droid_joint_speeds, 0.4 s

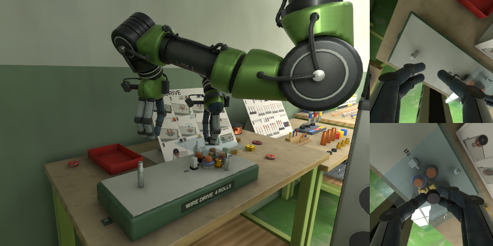R joints -37 -10 110 39 -104 90, 287 17 144, 1 -3 -100, 72 -69 3, 16, tips 0 -16 144, 12 18 146, -12 17 146. L joints 12 -19 126 41 -100 104, 349 206 193, 0 0 -100, 28 -96 0, 22, tips 0 20 146, 12 -19 146, -12 -20 147. Torso joints 828. Base. Camera -65 609 360, 59 -77 -24, -79 -62 3

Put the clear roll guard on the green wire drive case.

[0.00, 0.00, -0.07, -0.02, 0.05, -0.06, 0.99, 0.000, 0.000, 0.000, 0.000, -0.003, -0.001, 0.000, 0.000, 0.000, 0.00, 0.00, 0.00, 0.00, 0.00, 0.00, 0.83, 0.000, 0.000, 0.000, 0.000, 0.000, 0.000, 0.000, 0.000, 0.000, 0.000, 0.000, 0.000, 0.000]
